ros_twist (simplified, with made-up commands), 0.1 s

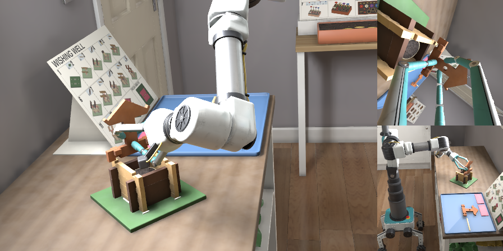R 664 -37 942, 66 -65 -37, 27 -26 93, 25, tips 0 -17 197, 19 8 199, -18 8 199. Base. Camera 315 948 1383, 20 -90 -38, -98 -18 -10

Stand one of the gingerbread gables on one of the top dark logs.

twist: {linear: {x: 0.003, y: -0.001, z: -0.017}, angular: {x: 0.00, y: 0.00, z: 0.00}}
gripper: {position: 0.010}
thumb: {thumb_x: 0.000, thumb_y: 0.000, thumb_z: 0.000}
index: {index_x: 0.000, index_y: 0.000, index_z: 0.000}
middle: {middle_x: 0.000, middle_y: 0.000, middle_z: 0.000}
cmd_vel: {linear: {x: 0.000, y: 0.000}, angular: {z: 0.00}}
